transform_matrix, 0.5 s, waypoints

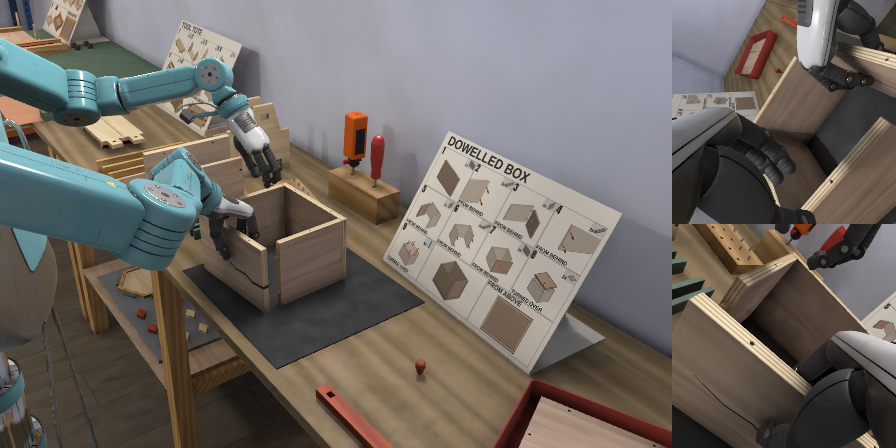R 453 118 86, 0 0 -100, 95 32 0, 11, tips 15 29 124, 22 53 126, 4 56 125. L 546 249 171, 25 8 -97, -31 95 0, 37, tips 14 -21 125, 21 -72 125, 4 -72 125. Base. Camera 240 -966 739, 32 82 -48, 93 -35 1
right matrix: -0.317 0.948 0.004 0.453 0.948 0.317 0.000 0.118 -0.001 0.004 -1.000 0.086; gripper: 0.011; thumb: 0.015 0.029 0.124; index: 0.022 0.053 0.126; middle: 0.004 0.056 0.125
left matrix: -0.918 -0.313 0.245 0.546 -0.302 0.950 0.080 0.249 -0.258 -0.001 -0.966 0.171; gripper: 0.037; thumb: 0.014 -0.021 0.125; index: 0.021 -0.072 0.125; middle: 0.004 -0.072 0.125
base: 0.000 0.000 0.000

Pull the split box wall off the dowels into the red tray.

right matrix: -0.317 0.948 0.004 0.448 0.948 0.317 0.000 0.117 -0.001 0.004 -1.000 0.121; gripper: 0.000; thumb: 0.021 0.073 0.102; index: 0.019 0.026 0.109; middle: 0.005 0.040 0.117
left gripper: 0.036; thumb: 0.015 -0.021 0.124; index: 0.020 -0.071 0.125; middle: 0.004 -0.073 0.125
